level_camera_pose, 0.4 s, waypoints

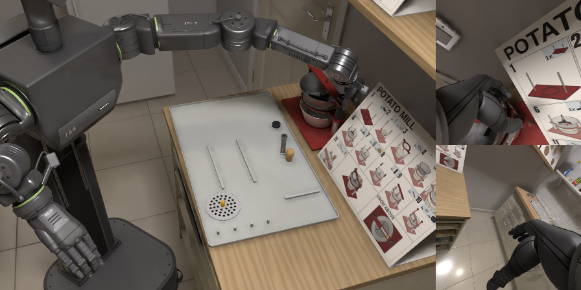R -253 694 428, 0 100 0, 84 0 -54, 81, tips 13 -10 103, 18 89 104, 3 90 105, -11 90 102, -24 88 86. L 401 824 1019, -1 100 0, -69 0 -72, 43, tips 13 -12 105, 17 -67 106, 3 -67 106, -11 -68 102, -23 -69 92. Base. Camera 1012, 0 70 71, 100 0 0
R437674357500600500584500446081t500500500i500500500m500500500r500500500l500500500 L600706505499600500431500428043t500500500i500500500m500500500r500500500l500500500 B500500500

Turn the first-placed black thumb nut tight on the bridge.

R436673357500600500584500446081 L596706515500600500431500428042r500501500
